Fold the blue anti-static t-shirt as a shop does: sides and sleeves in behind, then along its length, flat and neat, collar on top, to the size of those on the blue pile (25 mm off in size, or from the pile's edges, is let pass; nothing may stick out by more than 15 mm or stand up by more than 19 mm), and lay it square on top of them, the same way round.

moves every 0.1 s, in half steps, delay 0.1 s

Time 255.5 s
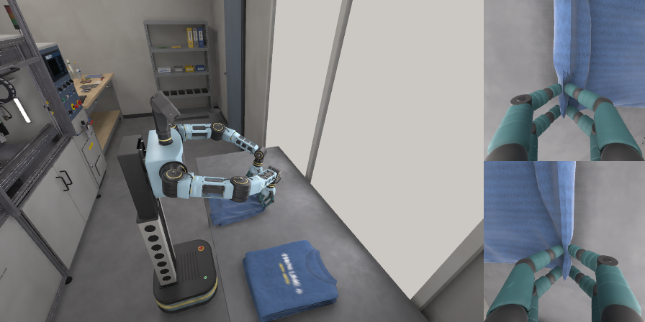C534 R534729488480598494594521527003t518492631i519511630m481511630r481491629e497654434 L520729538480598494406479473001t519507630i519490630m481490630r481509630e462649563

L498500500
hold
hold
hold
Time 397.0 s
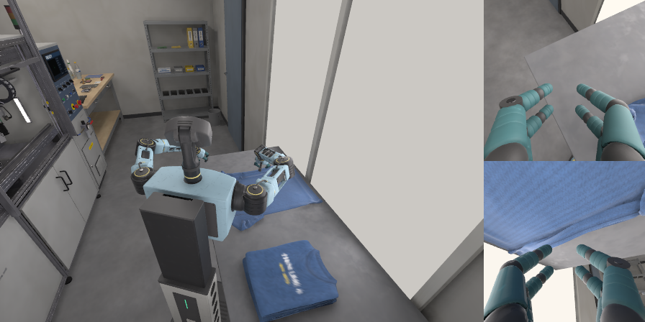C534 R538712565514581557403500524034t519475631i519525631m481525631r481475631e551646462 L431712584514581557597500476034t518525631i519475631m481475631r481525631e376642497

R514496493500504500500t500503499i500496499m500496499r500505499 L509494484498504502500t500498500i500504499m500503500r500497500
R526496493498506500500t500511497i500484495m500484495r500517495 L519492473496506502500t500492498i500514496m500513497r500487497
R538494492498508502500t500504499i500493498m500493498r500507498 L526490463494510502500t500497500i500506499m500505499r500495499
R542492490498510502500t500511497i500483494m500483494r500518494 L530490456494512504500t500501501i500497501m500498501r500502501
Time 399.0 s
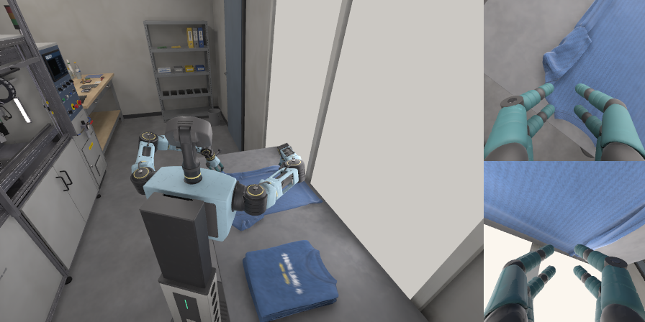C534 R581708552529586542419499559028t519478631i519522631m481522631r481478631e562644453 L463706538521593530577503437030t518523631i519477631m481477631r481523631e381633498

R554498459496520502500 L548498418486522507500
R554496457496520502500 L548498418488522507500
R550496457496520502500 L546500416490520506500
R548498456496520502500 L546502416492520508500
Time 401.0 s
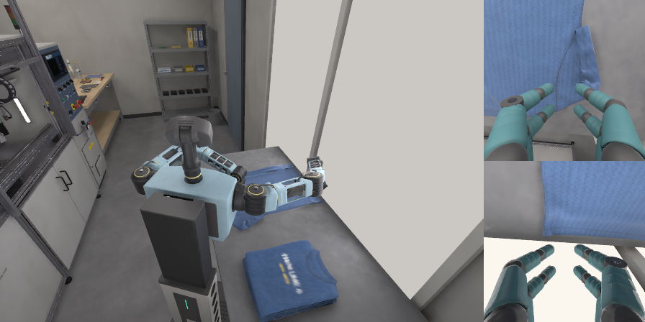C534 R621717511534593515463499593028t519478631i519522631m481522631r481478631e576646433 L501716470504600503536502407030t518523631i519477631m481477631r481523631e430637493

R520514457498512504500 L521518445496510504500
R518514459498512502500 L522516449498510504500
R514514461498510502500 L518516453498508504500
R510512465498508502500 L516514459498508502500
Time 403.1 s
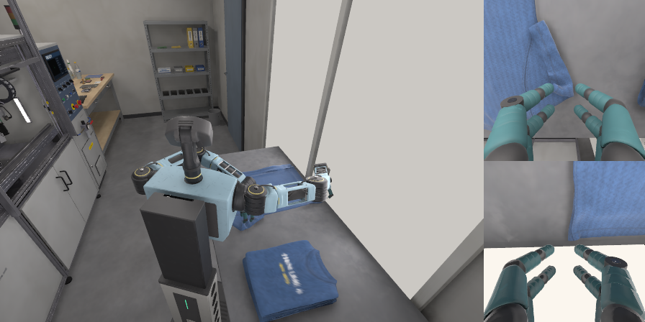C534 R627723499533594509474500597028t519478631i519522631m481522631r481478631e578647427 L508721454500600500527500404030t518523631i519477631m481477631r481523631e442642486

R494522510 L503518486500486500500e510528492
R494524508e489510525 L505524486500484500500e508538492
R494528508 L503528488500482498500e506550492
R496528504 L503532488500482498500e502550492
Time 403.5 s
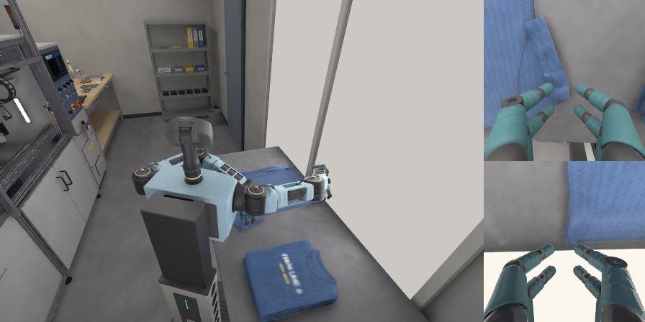C534 R626727501532594509474500597028t519478631i519522631m481522631r481478631e577649430 L509725452499600500535500406030t518523631i519477631m481477631r481523631e444646484

R496530502 L500536492500482498500e502546492
R496528498 L500538494500486500500e500544490
R498526498 L498540496e498548490
R496524498 L498538498e496546490
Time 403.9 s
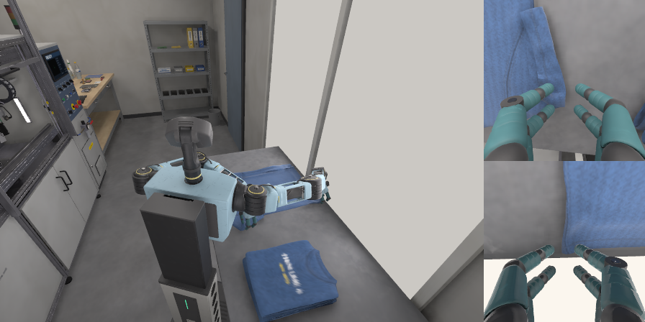C534 R626732502533594509474500597028t519478631i519522631m481522631r481478631e575651434 L510731451500600500545500411030t518523631i519477631m481477631r481523631e444654483

R496520498 L496534498e498540490
L498522498502500498500
L498512498
R498500496
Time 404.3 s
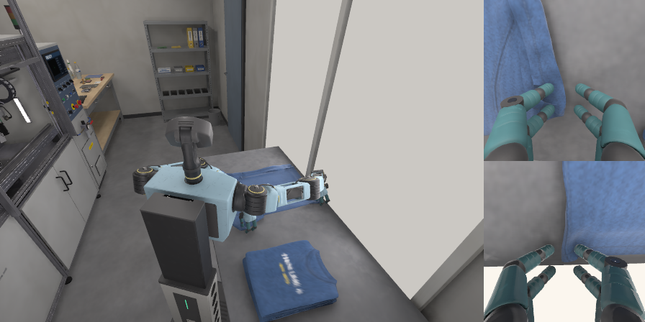C534 R626736502532594509474500597028t519478631i519522631m481522631r481478631e574653435 L510737451499600500546500411030t518523631i519477631m481477631r481523631e443661482

hold
hold
R498500502t500505500i500495500m500495500r500505500 L496502502t500494500i500505500m500505500r500495500
R496500504 L494502504
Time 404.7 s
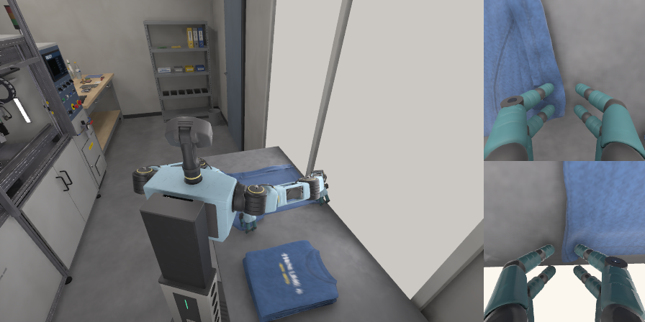C534 R626736502532594509474499597028t519478631i519522631m481522631r481479631e574654435 L510737451500600501546501411029t518523631i519477631m481477631r481523631e443661481

R494500506t500505500i500495500m500495500r500505500 L494502506t500494500m500505500r500495500
R494500508t500505500i500495500m500495500r500505500 L494502506t500494500i500505500m500505500r500495500
R494500508t500505500i500495500m500495500r500505500 L494504506t500494500i500504500m500504500r500495500
R494500508t500505500i500495500m500495500r500505500 L494504506t500494499i500504500m500504500r500495500
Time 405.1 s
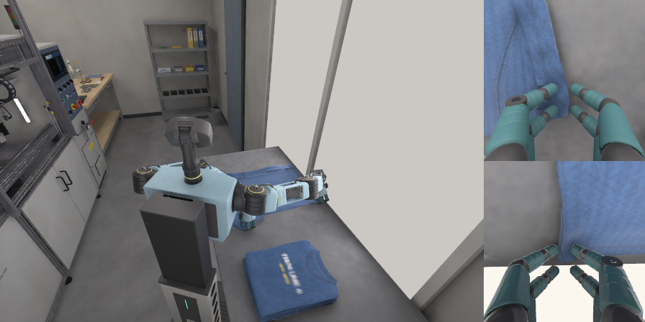C534 R626736503532594509474500597015t519485631i519516631m481516631r481485631e573654436 L509737452500600501546501411015t518515631i519483631m481483631r481517631e442661482

R494500508t500505500i500496500m500495500r500505500 L494504508t500494499i500504500m500504500r500495500
R494500506t500505500i500496500m500495500r500505500 L494502508t500495500i500504501m500503501r500495500
R496500504t500505500i500496500m500495500r500505500 Lt500496500i500503501m500503501r500495500
Rt500505500i500496501m500495500r500505500 Lt500496500i500503501m500503501r500495500
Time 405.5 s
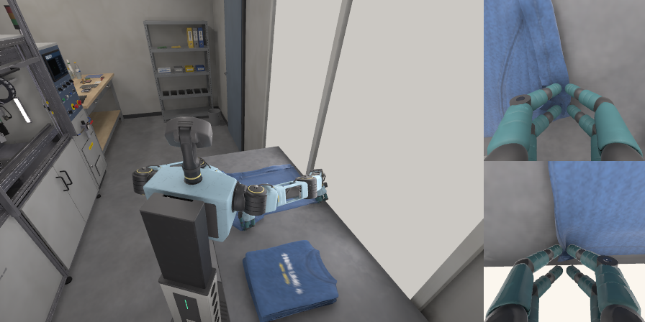C534 R625736505532594509474500597004t518491631i519511631m481510631r481491631e572655438 L508737454500600501546501411003t518508631i519489631m481489630r481511631e441661483

Rt500505500i500496501m500495500r500505500 Lt500495500i500504500m500503501r500495500
Rt500505500i500495500m500494500r500505500 L498504500t500495500i500505500m500504500r500494499
Rt500503499i500494499m500494499r500506499 Lt500495500i500505500m500505500r500494499
Rt500508497i500490496m500491496r500509496 Li500506499m500505500r500494499
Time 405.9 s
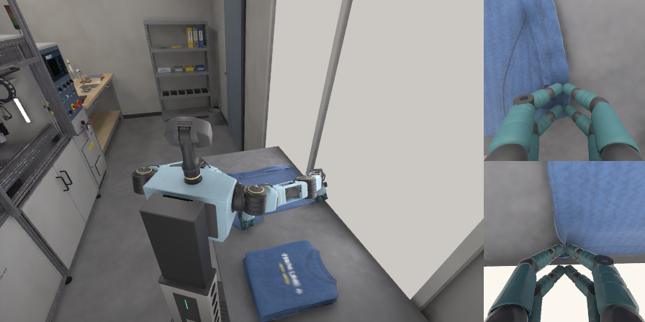C534 R625736505532594509474500597001t518493633i519509632m481507632r481493632e572655438 L508737454500600501546501411000t518504632i519491632m481491631r481507631e441661483

Rt500519490i500474485m500475485r500525485 Li500507499m500505500r500494499
Rt500528482i500462472m500463471r500537471 Lm500506500r500493499
Rt500531479i500458467m500460466r500540466 Li500508499m500502499
Ri500459467 Li500508499
Rr500539467 Lt500491496i500512495m500512495r500488494
Lt500480489i500527483m500528484r500473483
Lt500471480i500539469m500539471r500462469
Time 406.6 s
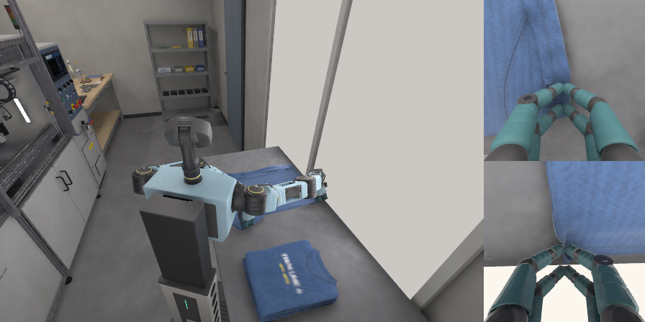C534 R625736505532594509474499597000t518493632i519508632m481505631r481495631e572655438 L508737454500600501546501411000t518504633i519492633m481492632r481505633e441661483

Lt500470478i500541466m500541467r500459465
Li500541466
Lr500460465
L498504500
R498498500 L498498500
R498492500 L498492502
R498486500 L496484504
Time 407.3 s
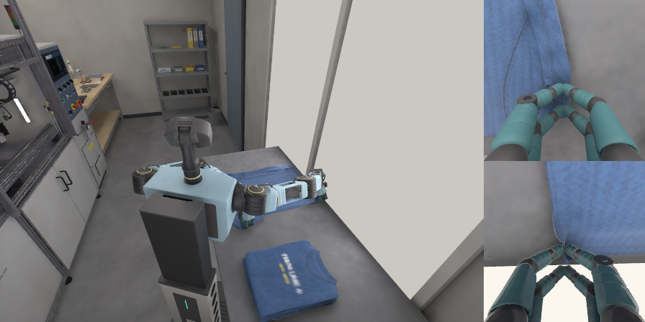C534 R625736505532594509474499597000t518493632i519508632m481505631r481495631e572655438 L508737454500600500546500411000t518502631i519493632m481495631r481504632e441661483

R496482500t500528482i500462472m500464471r500536472 L496478504
R496478500t500523487i500468480m500470480r500529480 L496474502
R496478500t500517491i500476487m500478487r500522487 L496474502
R496482500t500517492i500477488m500479488r500521488 L496476502
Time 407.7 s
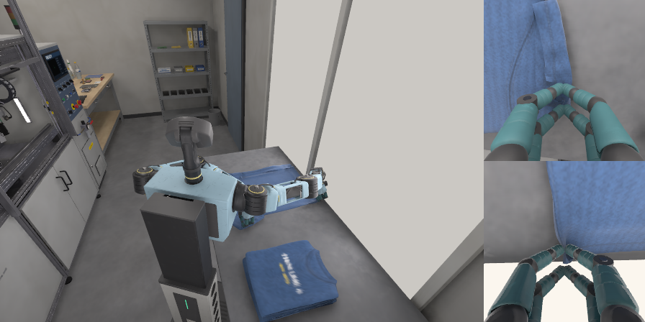C534 R625734506533594509474500597000t518493632i519508632m481505632r481495631e573653437 L508734455500600500546500411000t518502631i519493632m481495631r481504632e440659485

R496484500 L496480502
L498488502
L498494500
Lt500502500i500502499m500501500r500500499
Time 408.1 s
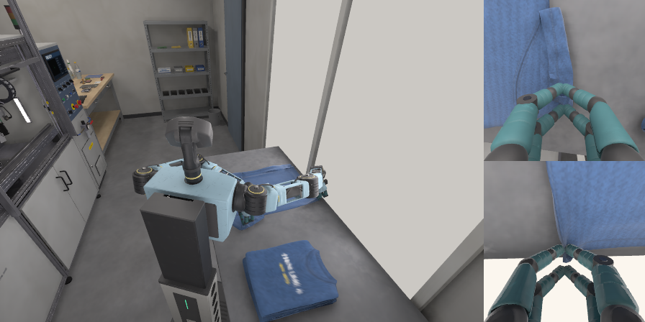C534 R625731506533594509474500596000t518493632i519509632m481505632r481495631e573652437 L508730455500600500546500411000t518502631i519493632m481495631r481504632e440658485

hold
Lt500502500i500502499r500500499
Lt500496497i500509496m500508496r500492496
Lt500495497r500491496
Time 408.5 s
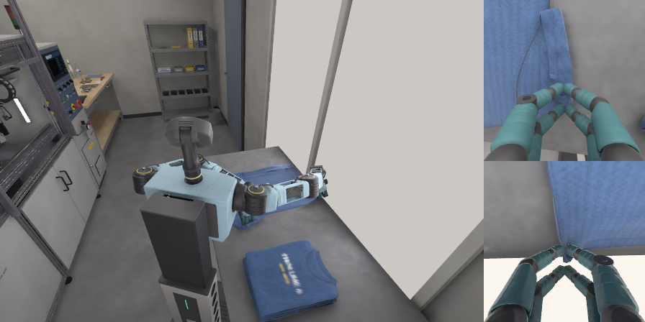C534 R625731506533594509474500597000t518493632i519509632m481505632r481495631e573652437 L508730455500600500546500411000t518505631i519493632m481494632r481507632e440658485

Lt500496498i500506497m500506497r500493497
L496500500i500506497
hold
Lt500497498
hold
Lm500505497
Lr500494497
Lt500497499
Li500505498
Lr500495497
Lt500497499m500505498
hold
Lt500498499i500504498m500504498r500495498
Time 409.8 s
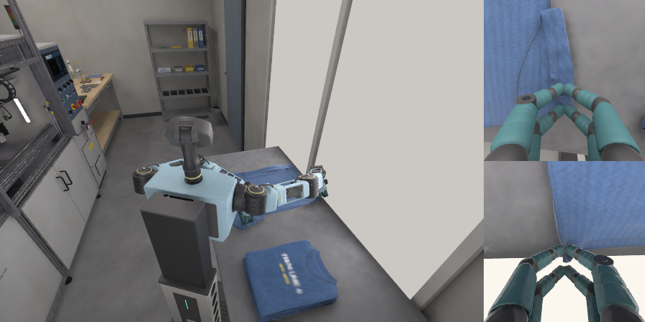C534 R625731506533594509474500597000t518493632i519509632m481505632r481495631e573652437 L508730456500600500546500411000t518506631i519493631m481494631r481506631e440658486

L502498498500498500500t500504500i500498499m500498499r500501499
L506498498t500516500i500486500m500485500r500514500
L508498498500498500500t500523500i500477500m500476500r500523500
L508498498500498500500t500520500i500479500r500522500
L506498498t500511500m500487500r500514500
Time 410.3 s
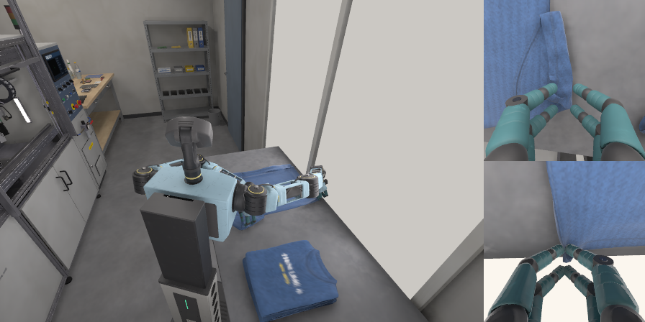C534 R625731506533594509474500597000t518493632i519509632m481505632r481495631e573652437 L509730455500600500547500412030t518524631i519478632m481478631r481521631e440658485

L504500498500498500500t500503500i500495500r500506500
L504502498500498500500m500498500r500501500
hold
L502504496m500501500
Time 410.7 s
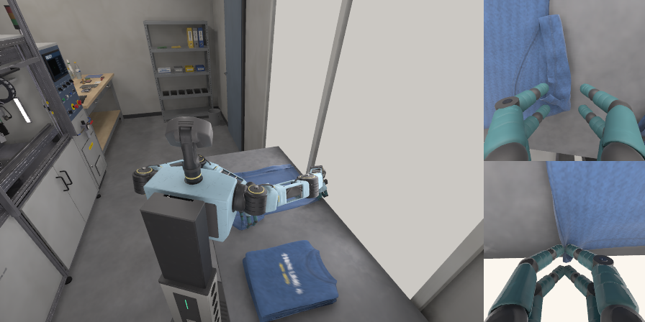C534 R625731506533594509474500597000t518493632i519509632m481505632r481495631e573652437 L510730455499600500548500412044t518530631i519470631m481470631r481530631e442658484

L502508496500498498500i500501500
L502510496t500499500r500499500
L500512498
L498512498500498500500
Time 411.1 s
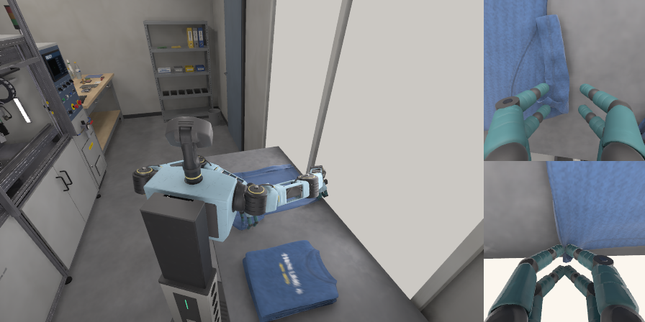C534 R625731506533594509474500597000t518493632i519509632m481505632r481495631e573652437 L511732455500600500549500413043t518530631i519470631m481470631r481530631e442659483

L498512498
L498512498
L498514500
L498516500
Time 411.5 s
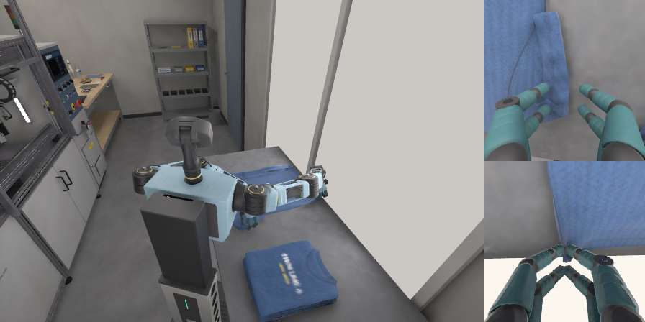C534 R625731506533594509474500597000t518493632i519509632m481505632r481495631e573652437 L511734455500600500549500413043t518529631i519470631m481471631r481530631e442660483

L498516498
L498516498
L498512498
L496508498
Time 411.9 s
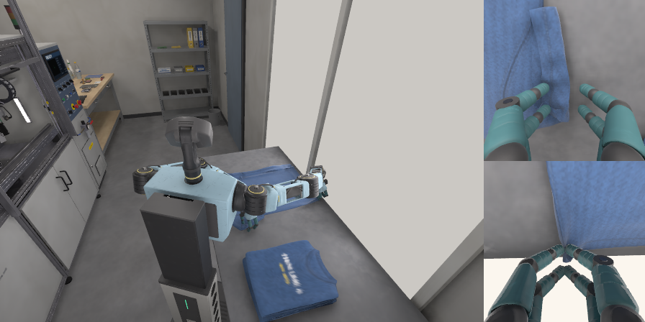C534 R625731506533594509474500597000t518493632i519509632m481505632r481495631e573652437 L511737455500600500549500413043t518529631i519470631m481471631r481530631e443661482

hold
L498506498i500501500
hold
Lm500500501
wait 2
L496506500t500495500i500505500m500504501r500495500
L494506502
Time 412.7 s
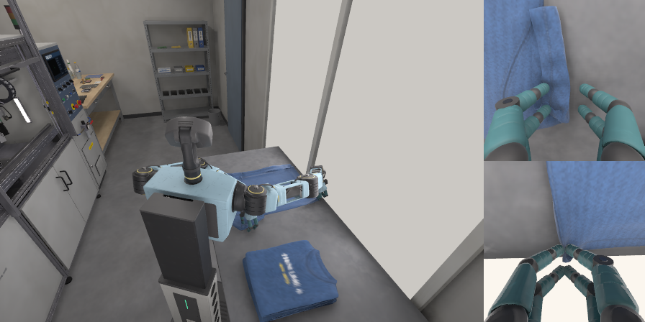C534 R625731506533594509474500597000t518493632i519509632m481505632r481495631e573652437 L511737455499600501549501413042t518529631i519471631m481471631r481530631e443661482

L494506502t500495500i500505500m500505500r500495500
L494506502t500495500i500505500m500505500r500494500
L494506502t500495500i500505500m500505500r500494500
L494506502t500495500i500505500r500494500
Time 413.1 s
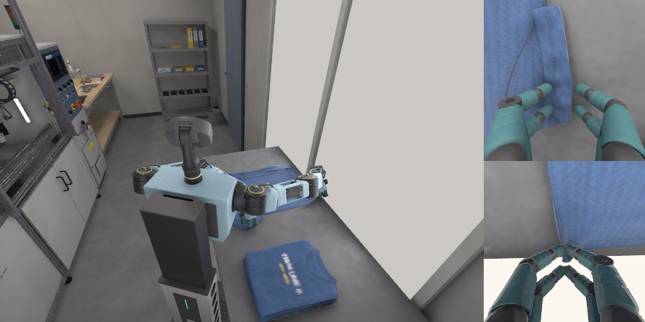C534 R625731506533594509474500597000t518493632i519509632m481505632r481495631e573652437 L511737456499600501549501413032t518523631i519475631m481475631r481524631e443661482

L496506502t500495500i500505500m500504501r500494500
L496506502t500495500i500505500m500504501r500494500
L494506502t500495500i500505500r500494500
L494506504t500495500i500505500m500504500r500494500
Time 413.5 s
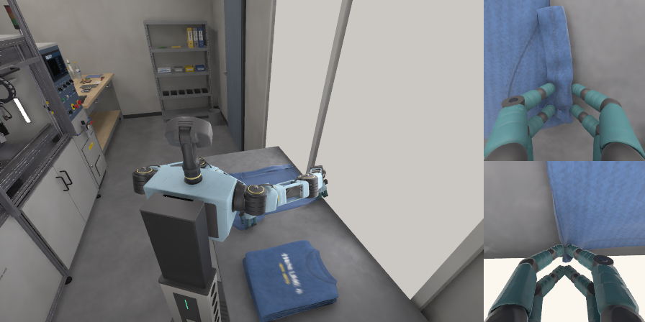C534 R625731506533594509474500597000t518494632i519509632m481505632r481495631e573652437 L510737457499600501549501413021t518517631i519479631m481479631r481517631e442661482

Lt500495500i500505500m500505500r500494500
L494506502t500494500i500505500r500494500
L494506502t500494500i500505500m500504501r500494500
Ri500476487 L494506502t500494500r500494500
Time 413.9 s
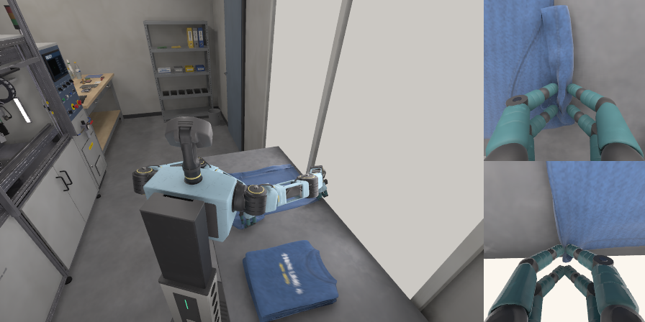C534 R625731506533594509474500597000t518494632i519509632m481505632r481495631e573652437 L510737457499600500549501413010t518510631i519484631m481483630r481510632e441661483

Lt500494499i500504500m500503500r500494499
Lt500494499i500505500m500504500r500493499
Lt500494499r500493499
Lt500495498i500508497m500506498r500491496
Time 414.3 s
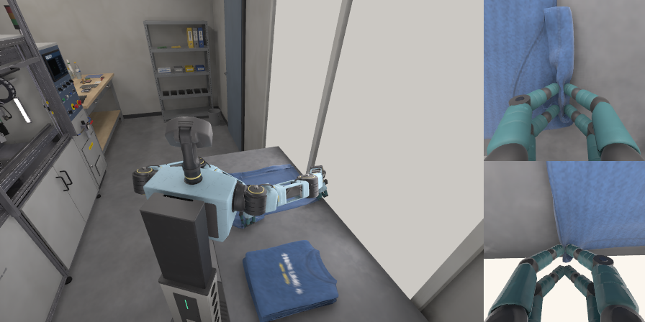C534 R625731506533594509474500597000t518494632i519509632m481505632r481495631e573652437 L510737458500600500549500413002t518504632i519486632m481485631r481506632e441661484

Lt500484491i500525488m500523489r500474485
Lt500475483i500538475m500537477r500462471
Lt501472480i500541470m500540472r500460466
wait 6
R498494498 L496496502500502500500
R496490500500500498500 L494486504
R496486502 L494474506500502500500
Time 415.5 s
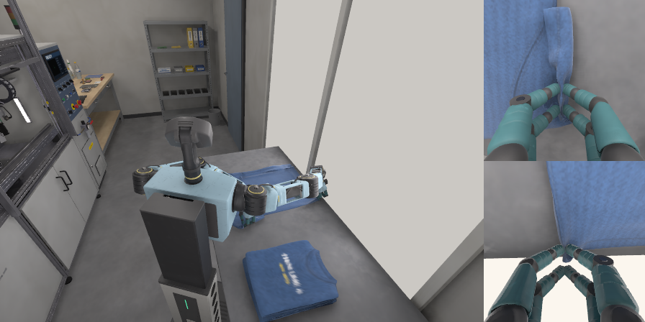C534 R625731506533594509474500597000t518494632i519509632m481505632r481495631e573652437 L510737458500600500549500413000t518503631i519487631m481487630r481504632e441661484

R494484502 L494466508500502500500
R494480504 L493460512
R494480506502500498500 L493458514500504500500
R494480506 L493456516
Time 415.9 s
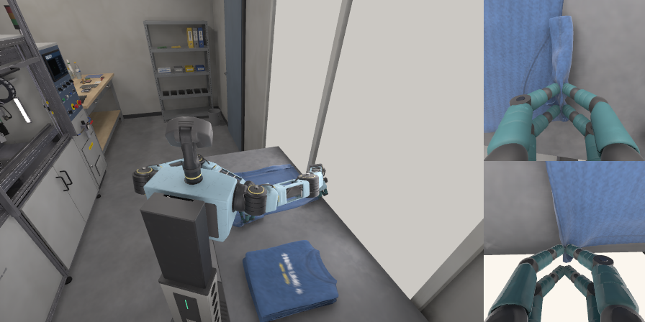C534 R625728507533594509474500597000t518494632i519509632m481505632r481495631e574651437 L509731460500600500548500412000t519503631i519487631m481487630r481504632e439658486

R494480506 L491456518500504500500
R492480508500500498500 L491456522500506500500
R493480510 L489458525500508500500
R493480510 L489458529500508500500
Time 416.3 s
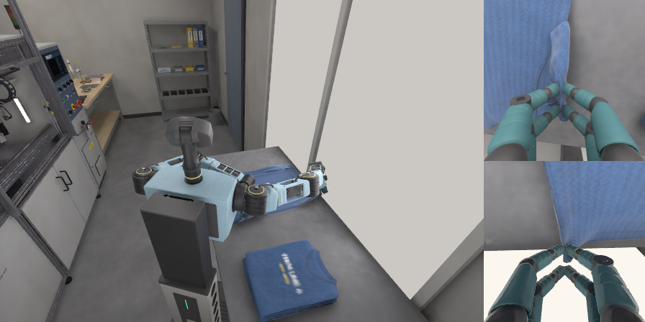C534 R624725509534593510474500597000t518494632i519509632m481505632r481495631e574650437 L508723464500600500545500411000t519503631i519488631m481487630r481504632e437654488

R493480510500500498500 L489460531500508500500
R493482510 L488462533500508500500
R493482510 L487466531500506500500
R493484510502500498500 L490470533500506500500
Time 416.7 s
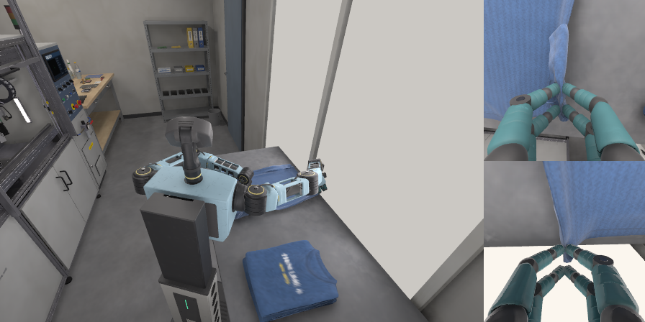C534 R624722511535593509474500597000t518494632i519509632m481505632r481495631e573649439 L506717469500600500541500409000t519503631i519488631m481487630r481504632e434650491

R493486510 L489472531500506500500
R494488508 L489476529500506502500
R494488508 L491480524
L493488514500502500500
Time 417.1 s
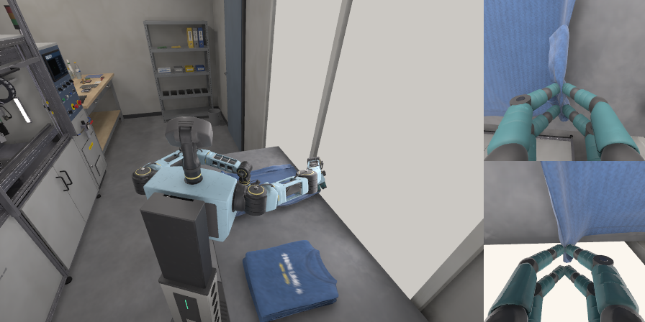C534 R623720513536593510474499597000t518494632i519509632m481505632r481495631e572648440 L505712475500600500537500407000t519503631i519488631m481487630r481504632e431648493

hold
hold
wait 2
L498498500
R496496502500500498500 L496494506500502500500
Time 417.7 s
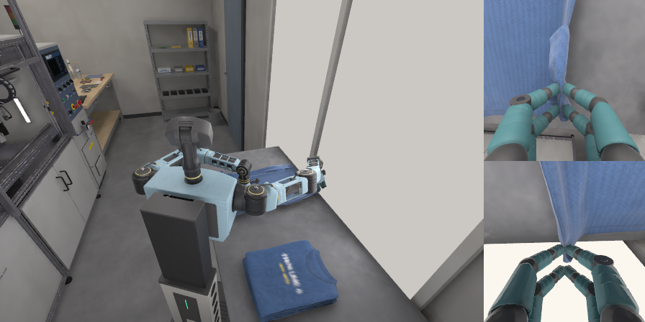C534 R623720514536593510474499597000t518494632i519509632m481505632r481495631e572648441 L504711476500600500537500407000t519503631i519488631m481487630r481504632e430647493

R494492506 L493488514500504500500
R493490510500500496500 L491484522500506500500
R493488512502500496500 L489482529500506500500
R491488514502500496500 L488482535500508500500
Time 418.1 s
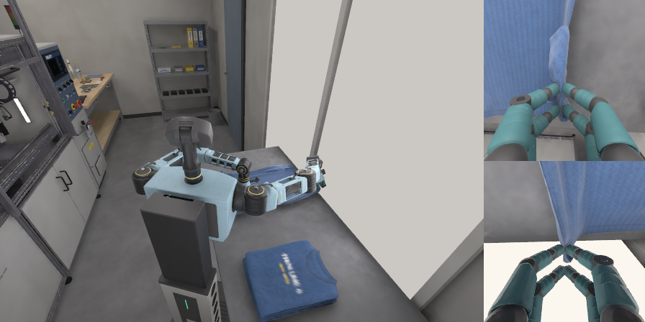C534 R623719515537593510474500597000t518494632i519509632m481505632r481495631e571648442 L504709478500600500535500406000t519503631i519488631m481487630r481504632e429646494

R491486516502500496500 L486482537500508500500
R489486519502500494500 L486486539500510500500
R489488519502500494500 L486488541502508500500
R489488519 L484492543502508500500
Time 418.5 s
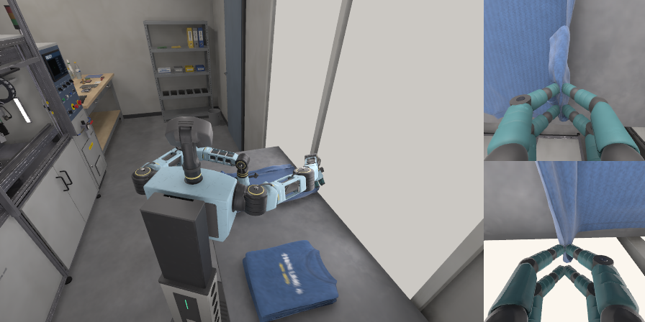C534 R622717518539591511474500597000t518494632i519509632m481505632r481495631e570648444 L502707485500600500530500405000t519503631i519488631m481487630r481504632e426645495

R489490521502500496500 L484496543502508500500
R491490518502500496500 L484500543500510500500
R489492521 L486502543500508500500
R491492518502500496500 L488504539500508500500
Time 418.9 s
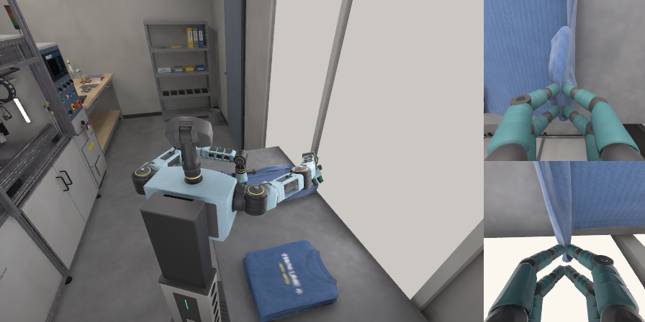C534 R620716522541590512474500597000t518494632i519509632m481505632r481495631e567648447 L500706493500600500526500403000t519503631i519488631m481487630r481504632e423644497

R489492517502500496500 L488506535500506500500
R491492514 L487506531500506500500
R493494510500500496500 L489506525502506500500
R494496506 L493504516
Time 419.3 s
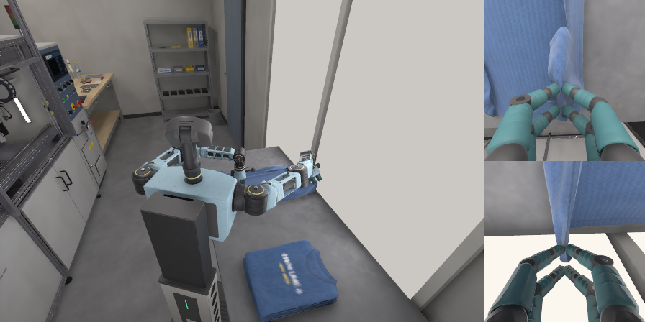C534 R619715526543590512474499597000t518494632i519509632m481505632r481495631e564649450 L498707500499600500522500402000t519503631i519488631m481487630r481504632e422645497

hold
hold
hold
hold
hold
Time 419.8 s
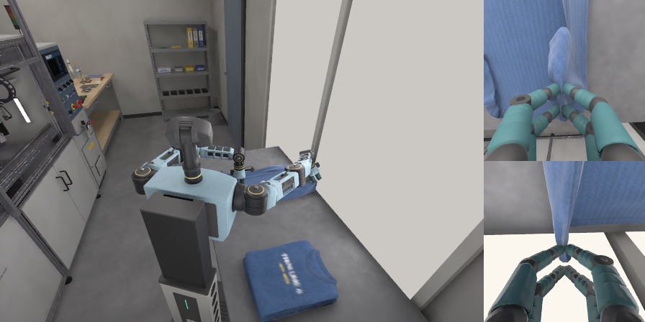C534 R619715527544589512474500597000t518494632i519509632m481505632r481495631e562649452 L497708502499600501520501402000t519503631i519488631m481487630r481504632e421645497

hold
R494496494
hold
hold
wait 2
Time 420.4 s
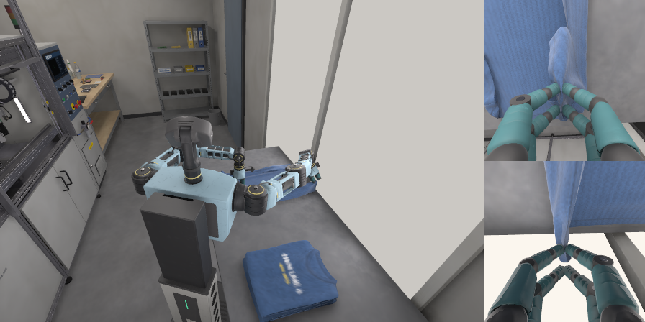C534 R619715527544589512474500597000t518494632i519509632m481505632r481495631e563649452 L497708502499600501520501402000t519503631i519488631m481487630r481504632e421645497

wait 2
R496498494 L498500496 B501500500
R498498490 L498500492 B502501500
R499498488 L500500490 B503502500
R499496486 L499498488 B504503500
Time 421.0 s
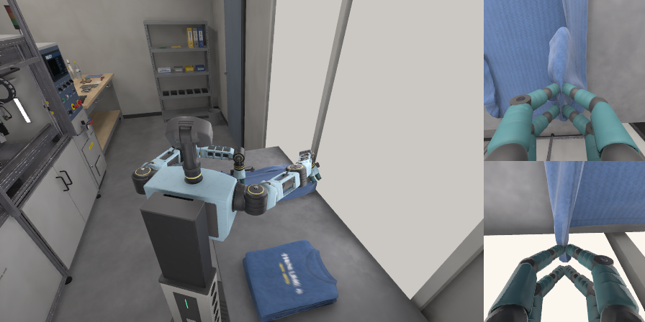C534 R619715527544589512474500597000t518494632i519509632m481505632r481495631e563649452 L497708502499600501520501402000t519503631i519488631m481487630r481504632e421645498

R499496484 L501498484498500498500 B506503500
R501496480 L501498482 B507504500
R501498478 L503500480 B507504500
R503498474e517488479 L503498478500500500500 B508504500
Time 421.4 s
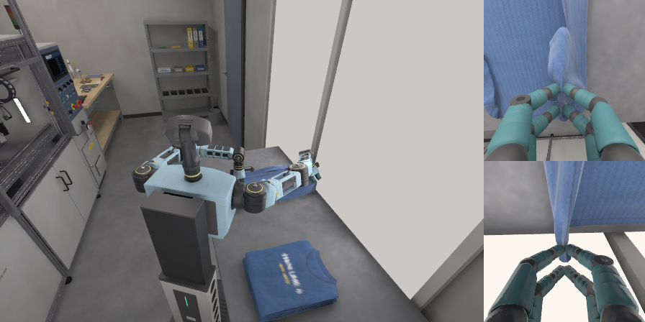C534 R619715527544589512474500597000t518494632i519509632m481505632r481495631e565648451 L497708502500600500520500402000t519503631i519488631m481487630r481504632e421645500

R503496472 L505498472 B509505500
R505496470 L505498472 B510506500
R504498468 L505500470 B511506500
R504498466 L504498468 B511506500
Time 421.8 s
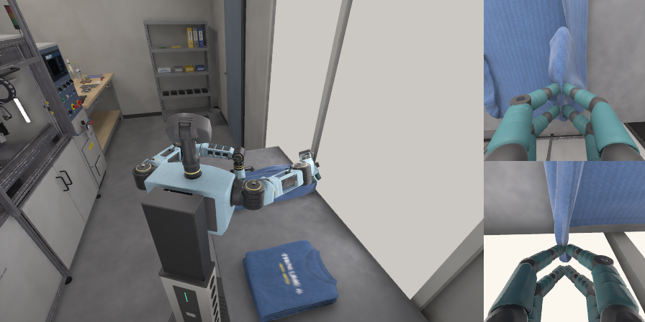C534 R619715527544589512474500597000t518494632i519509632m481505632r481495631e568646451 L497708502500600500520500402000t519503631i519488631m481487630r481504632e421645504

R506498466 L506498466 B512507500
R506498462 L508498464 B513507500
R506498462 L508500464 B513508500
R508498462 L508500462 B513508500
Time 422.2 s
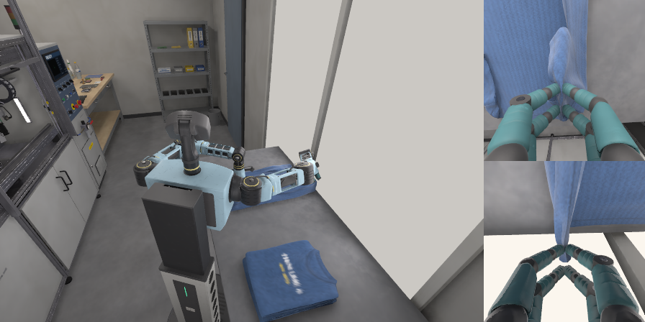C534 R619715527544589512474500597000t518494632i519509632m481505632r481495631e570645450 L497708502500600500520500402000t519503631i519488631m481487630r481504632e421645509

R508496460 L506498460 B514508499
R508496458 L506498458 B515508499
R508498458 L508498460 B515508500
R508498458 L508500460 B515508500
